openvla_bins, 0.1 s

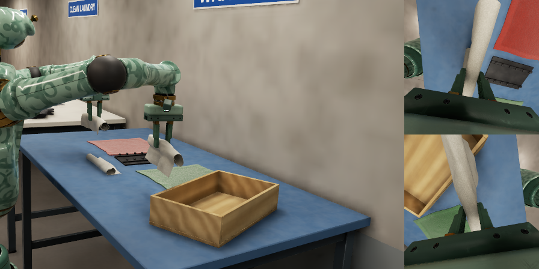R -124 28 1344, -7 98 19, -91 2 -42, 26. L -447 -71 1803, -5 98 20, 85 -6 53, 26. Base. Camera 496, 6 -98 -20

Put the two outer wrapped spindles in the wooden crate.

128 128 128 128 128 128 38 128 128 128 128 128 128 0 128 125 128
